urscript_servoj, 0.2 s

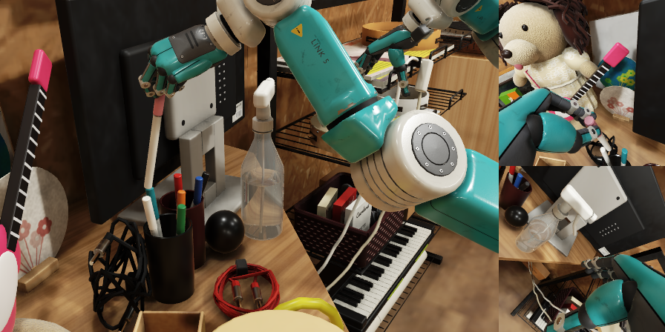R joints 151 7 -82 78 -84 101 -108, 363 40 250, 0 0 -100, 100 0 0, 63, tips 10 -8 81, 14 69 82, 3 70 83, -8 70 80, -19 69 68. L joints 136 42 -64 48 45 -90 73, 495 346 296, 60 -15 -78, -33 -94 -7, 5, tips 10 -22 82, 15 -36 84, 4 -37 83, -7 -27 41, -15 -26 37. Torso joints 67. Camera 105 705 435, 55 -73 -41, -80 -60 0
servoj([2.6427, 0.1173, -1.4277, 1.3539, -1.4674, 1.7551, -1.8855]) # right
rq_move(0) # right
set_thumb([0.010, -0.008, 0.081]) # right
set_index([0.014, 0.069, 0.082]) # right
set_middle([0.003, 0.070, 0.083]) # right
set_ring([-0.008, 0.070, 0.080]) # right
set_little([-0.019, 0.069, 0.068]) # right
servoj([2.3785, 0.7353, -1.1242, 0.8374, 0.7843, -1.5731, 1.2730]) # left
rq_move(235) # left
set_thumb([0.010, -0.022, 0.082]) # left
set_index([0.015, -0.036, 0.084]) # left
set_middle([0.004, -0.037, 0.083]) # left
set_ring([-0.007, -0.027, 0.041]) # left
set_little([-0.015, -0.026, 0.037]) # left
set_torso([0.067])

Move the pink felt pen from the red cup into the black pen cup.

servoj([2.3029, 0.7643, -1.0962, 0.8615, 0.8217, -1.5708, 1.3060]) # left
rq_move(255) # left
set_thumb([0.011, -0.028, 0.081]) # left
set_index([0.016, -0.034, 0.082]) # left
set_middle([0.004, -0.037, 0.082]) # left
set_little([-0.014, -0.026, 0.037]) # left
